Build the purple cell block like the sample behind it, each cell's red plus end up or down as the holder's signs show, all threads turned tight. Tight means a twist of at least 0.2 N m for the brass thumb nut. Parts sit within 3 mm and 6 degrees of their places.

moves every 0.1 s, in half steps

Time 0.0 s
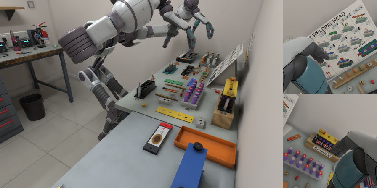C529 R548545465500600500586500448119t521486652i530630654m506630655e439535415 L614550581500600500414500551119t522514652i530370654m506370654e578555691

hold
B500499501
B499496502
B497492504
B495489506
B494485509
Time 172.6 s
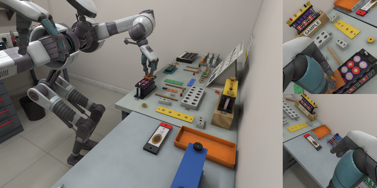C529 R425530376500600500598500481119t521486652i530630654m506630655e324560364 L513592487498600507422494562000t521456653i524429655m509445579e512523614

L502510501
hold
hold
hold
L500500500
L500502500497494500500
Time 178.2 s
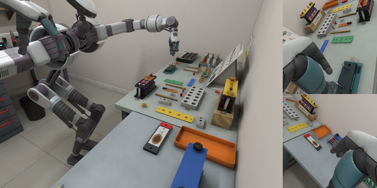C529 R425530376500600500598500481119t521486652i530630654m506630655e324560364 L567587590500600499479501598010t521463653i523420655m509446593e469545672

L550502596503520500500e523496485
L550502596503520500500e531494479
L550502591503522500500e539496472
L546508582503524500500e542498468
L538518568503518500500e533500473
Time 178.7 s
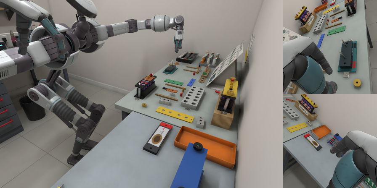C529 R425530376500600500598500481119t521486652i530630654m506630655e325560364 L580587615500600498499502600010t521463653i523420655m509446593e477545666

L529528553504510501500
L521542538
L517556527
L510564516
L505564507501500498500
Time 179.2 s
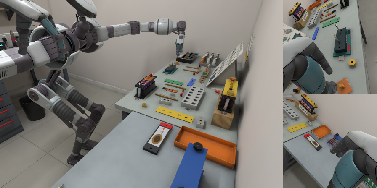C529 R425530376500600500598500481119t521486652i530630654m506630655e325560364 L586600625499600499504501600010t521463653i523420655m509446593e482549663

L502552501
L498536499e499504502
L498516499
L500504500
hold
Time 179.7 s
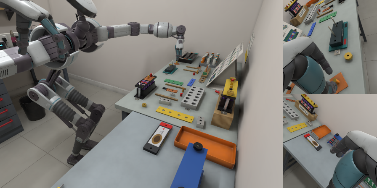C529 R425530376500600500598500481119t521486652i530630654m506630655e324560364 L586608625500600500504500600010t521463653i523420655m509446593e482551663

hold
L501508498
L500516497
L500524497
L501526498
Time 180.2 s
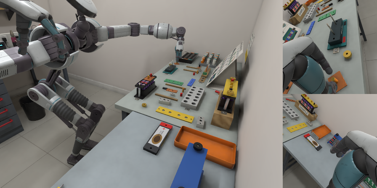C529 R425530376500600500598500481119t521486652i530630654m506630655e324560364 L586612625500600500504500600010t521463653i523420655m509446593e482552663

L501524498
L500520500
hold
hold
Lt500499500i500502500
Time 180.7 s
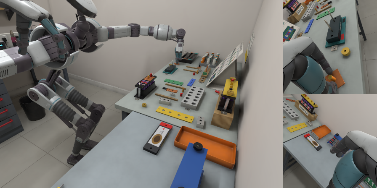C529 R425530376500600500598500481119t521486652i530630654m506630655e324560364 L586615625500600500504500600010t521463653i523420655m509446593e482553663

L500500500t500496500i500506500
hold
Lt500496500i501506500
Lt500496500i501506500
Li501506500
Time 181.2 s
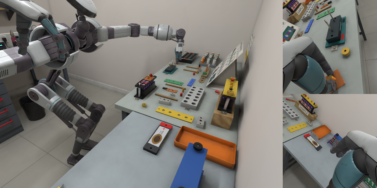C529 R425530376500600500598500481119t521486652i530630654m506630655e324560364 L586615625500600500504500600001t522458653i524428656m509446593e482553663

Lt500501500i500502499
Lt501495499i501506498m500500499
Lt501489497i502510496m500500496
Lt501485495i502513495
L500498500m500500496
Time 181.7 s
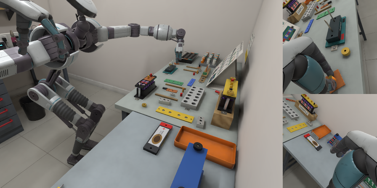C529 R425530376500600500598500481119t521486652i530630654m506630655e324560364 L586615625500600500504500600000t521457653i524430655m509446589e482553663

L500486500i502514496m500500496
L500470500t502487496m500500496
L498442499m500500496
L498418496e500470500
L491404482m500500496e495464503
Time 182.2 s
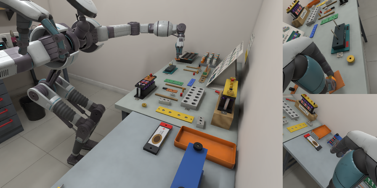C529 R425530376500600500598500481119t521486652i530630654m506630655e324560364 L586601624500600500503500600000t521457652i524430655m509446584e482550663

L480404465e485468508
L468428442502490501500m500500497e473478520
L459454424502482501500m500499497e468486526
L453480412500478500500e463496529
L450494404500478500500e465500526
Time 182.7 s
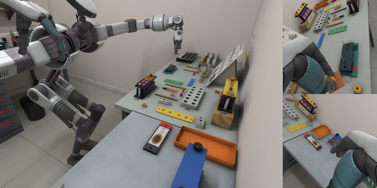C529 R425530376500600500598500481119t521486652i530630654m506630655e324560364 L576587605500600502490498600000t521457652i524430655m509445579e475544668

L447502401500480500500e473500520
L447502398500480500500e476500516
L447500398498480499500e481494513
L447500398498480499500
L445500400500480500500
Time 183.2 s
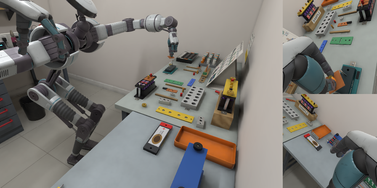C529 R425530376500600500598500481119t521486652i530630654m506630655e324560364 L561587578500600503472497596000t521457652i524430655m509445579e470543672

L445502400500482500500
L448502400498482499500e514490493
L448502400498480499500e517484486
L447500398500480500500e527484480
L447500401500480500500e532484474
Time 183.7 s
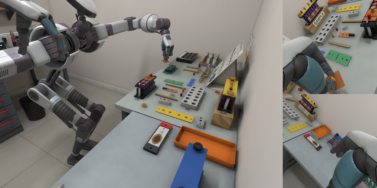C529 R425530376500600500598500481119t521486652i530630654m506630655e324560364 L547587551500600504455496589000t521457652i524430655m509445579e474540668

L447500401500480500500e539478465
L447500401500480500500e546476457
L448498400500482500500e550472453
L448500400500482500500e554470444
L447500401500480500500e558468434
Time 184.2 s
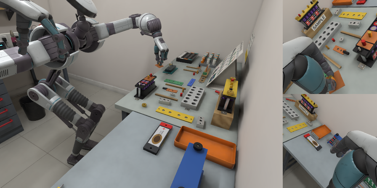C529 R425530376500600500598500481119t521486652i530630654m506630655e324560364 L533587524499600505440495579000t521457652i524430655m509445579e487533656

L447500401501480498500e562470422
L448500400501480498500e564470413
L448500400500480500500e562464403
L447500401500480500500e558462395
L447498401501480498500e556462383
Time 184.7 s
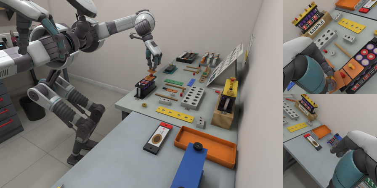C529 R425530376500600500598500481119t521486652i530630654m506630655e324560364 L518587498498600506426495567000t521457652i524430655m509445579e504524631

L447500401501480498500e551466379
L450502404500482500500e542470374
L460510423500486500500e531482393
L471518444500490500500t503487497i502514495m500499500e521490421
L485526472500494500500e514506455
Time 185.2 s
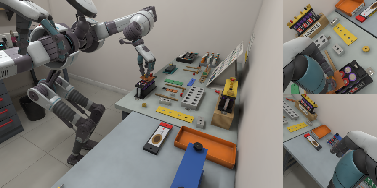C529 R425530375500600500598500481119t521486652i530630654m506630655e324560364 L507590477498600507417494556000t521457653i524430655m509444579e514517601

L495528491e510516482
L500518500e504510498
Le500502500
L499500502
hold
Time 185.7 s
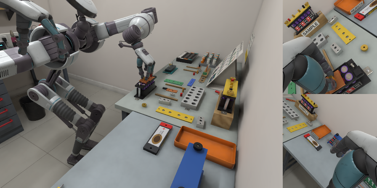C529 R425530376500600500598500481119t521486652i530630654m506630655e324560364 L507593477498600507417494555000t522457653i524430655m509444579e515519599

hold
L502500501496500499500
L502502501494500498500
L502504501494500498500
L500504500496500499500
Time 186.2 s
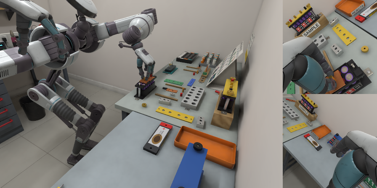C529 R425530376500600500598500481119t521486652i530630654m506630655e324560364 L507594477499600503417498556000t522457653i524430655m509444579e515521601

L501504498
hold
L501502496
L501502496
L501502498496500499500
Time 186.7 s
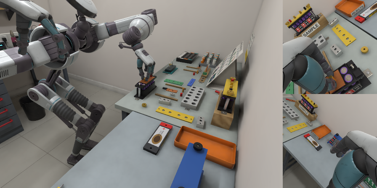C529 R425530376500600500598500481119t521486652i530630654m506630655e324560364 L508595476499600502417498556000t522457653i524431655m509444579e516522601

L500502503491500498500
L499502504490500497500
L499502504491500498500
L500502503494500498500
L499504502
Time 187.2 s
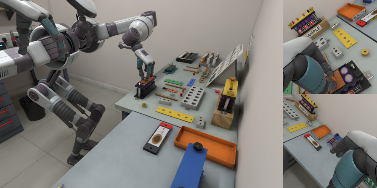C529 R425530376500600500598500481119t521486652i530630654m506630655e324560364 L508595476502600495417504556000t522457653i524431655m509444579e515525605

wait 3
Lt501493498i501507498
Lt499500500i500501500
Lt500501500i500499500
hold
Lt501501500i500499500
hold
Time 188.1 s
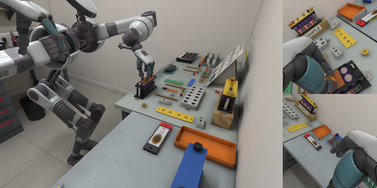C529 R425530376500600500598500481119t521486652i530630654m506630655e324560364 L508595476502600495417504555003t522459654i524428656m509444579e515525605

Lt500505500i499495500m500500501
Lt500506500i499491499m500499504
Lt499504500i499494499m500502508
Lt500501500m500502510
Lt500498500
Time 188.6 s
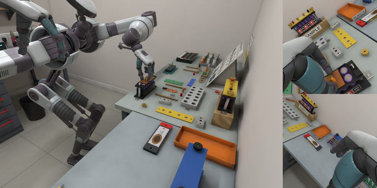C529 R425530376500600500598500481119t521486652i530630654m506630655e324560364 L508595476502600495417504556010t521464654i523421655m509446588e515525605

Lm500500503
L500494500t500499500i500499500m499500503
L500482500
L506468508e490476515
L521456522500498500500m500500501
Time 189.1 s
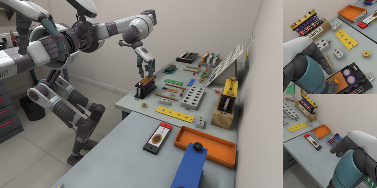C529 R425530376500600500598500481119t521486652i530630654m506630655e324560364 L509591478502600495417504555009t522463654i523420655m508446592e514523606

L540462543502494501500
L561480564502492501500
L575496575500492500500e468512585
L577502579499492502500e464514584
L575500578502490501500e466514576
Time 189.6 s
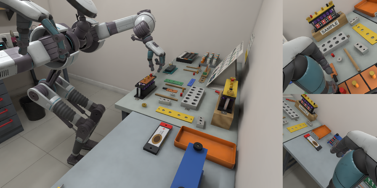C529 R425530376500600500598500481119t521486652i530630654m506630655e324560364 L526587496501600496413503549009t522463654i523420655m508446592e507523625

L575498578502490501500e465516570
L575498578500492500500e465518562
L575500578501492498500e467518556
L575500578501490498500e468516551
L578500578500490500500e469516547
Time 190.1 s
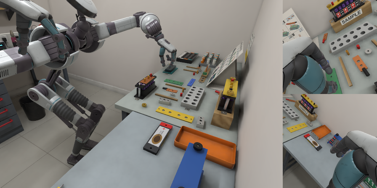C529 R425530376500600500598500481119t521486652i530630654m506630655e324560364 L547587517501600497409502542009t522463654i523420655m508446592e498528642

L575500578502492501500e471514541
L575500578503492500500e473510535
L575500578501490498500
L575500578500490500500
L575500578500490500500
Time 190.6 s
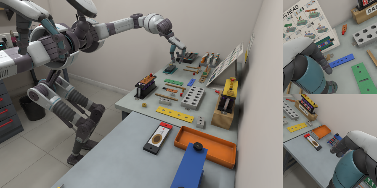C529 R425530376500600500598500481119t521486652i530630654m506630655e324560364 L567587538500600497406501534009t522463654i523420655m508446592e491532652

L575500578501492498500e483508520
L577498577501492498500e487500513
Re502500501 L577498577501490498500e491504511
L575502578503490500500e492506509
L575496578501492498500
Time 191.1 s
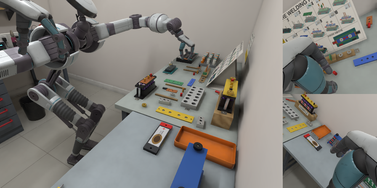C529 R425530376500600500598500481119t521486652i530630654m506630655e324560364 L588587560500600498404500526009t522463654i523420655m508446592e488534656

L574500580501492498500
L575498578501490498500
L577500577501490498500e510502491
L577502577501490498500e513500487
L575500578501492498500e514502486
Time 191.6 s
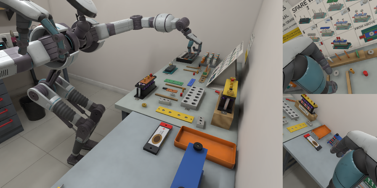C529 R425530376500600500598500481119t521486652i530630654m506630655e324560364 L609587581500600499402500518009t522463654i523420655m508446592e489535654

L575500578503492500500e519502480
L575500575501490498500e522502477
L572504573501488498500e526502475
L563512565503490500500
L552522551501494498500
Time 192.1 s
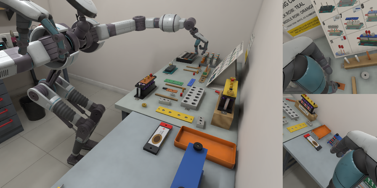C529 R425530376500600500598500481119t521486652i530630654m506630655e324560364 L627588600499600500401499510009t522463654i523420655m508446592e495536648

L539538538501496498500
L527552527
L517560517
L509566508e504524498
L503558503e503518500
